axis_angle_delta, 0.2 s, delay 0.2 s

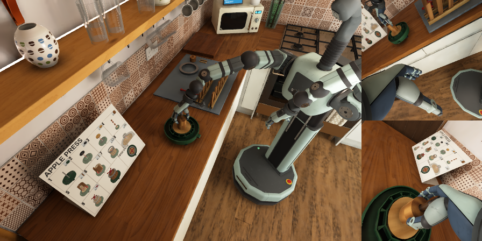R 719 -217 119, 0 15 -99, 99 -12 -2, 48, tips 12 6 104, 20 66 105, 4 67 105, -8 36 47. L 304 55 160, -40 5 -92, -80 47 37, 81, tips 13 10 103, 18 -89 104, 3 -89 105, -11 -90 102. Base. Camera 1044 437 941, -29 -59 -75, -89 45 -1

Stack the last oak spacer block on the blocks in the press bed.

right position: -0.1 -0.1 1.8; rotation: -0.35 -0.33 -0.88 0.1; gripper: 6.6; thumb: 0.1 -0.7 0.0; index: 0.0 1.3 0.0; middle: 0.1 1.1 0.0; ring: 0.0 -0.1 0.4
left position: 0.0 0.0 0.0; rotation: 0.00 -1.00 -0.05 0.1
base: 0.0 0.0 0.0
